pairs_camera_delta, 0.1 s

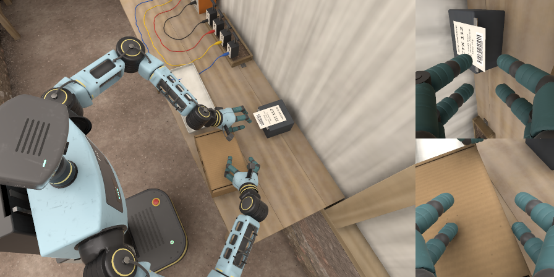R 119 92 1055, -10 -55 83, 99 5 15, 61, tips 18 -39 131, 19 38 131, -19 39 131, -19 -39 131. L 137 -71 1103, 76 0 65, -55 52 65, 24, tips 18 20 131, 19 -20 131, -19 -20 131, -19 21 131. Base. Camera 1101, -1 -41 -91

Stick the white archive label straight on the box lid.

R: position x=+0 y=+1 z=+2 rotation rx=+0.1 ry=+0.2 rz=-0.4 grip=+1 thumb thumb_x=+0 thumb_y=+0 thumb_z=+0 index index_x=+0 index_y=+0 index_z=+0 middle middle_x=+0 middle_y=+0 middle_z=+0 ring ring_x=+0 ring_y=+2 ring_z=+0 | L: position x=+29 y=-2 z=+16 rotation rx=+0.0 ry=-0.1 rz=-0.2 grip=+1 thumb thumb_x=+0 thumb_y=+0 thumb_z=+0 index index_x=+0 index_y=+0 index_z=+0 middle middle_x=+0 middle_y=+0 middle_z=+0 ring ring_x=+0 ring_y=+0 ring_z=+0 | base forward=+0 left=+0 turn_left=+0.0
